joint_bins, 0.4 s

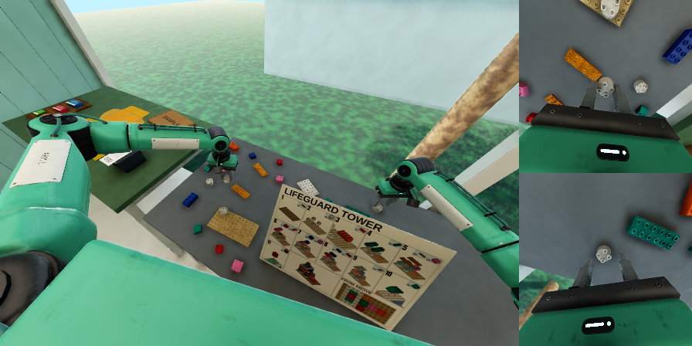R joints 49 46 -52 84 62 -92 13, 636 -370 53, 1 -1 -100, -27 96 -1, 48. L joints 86 51 -106 101 83 -71 58, 574 290 90, 1 0 -100, -11 99 0, 30. Torso joints 622. Base. Head 15 48. Camera 131 20 671, 64 17 -74, 26 -97 0

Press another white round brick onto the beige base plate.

128 128 128 127 128 129 128 110 121 158 123 198 98 126 197 0 129 128 128 128 128 128
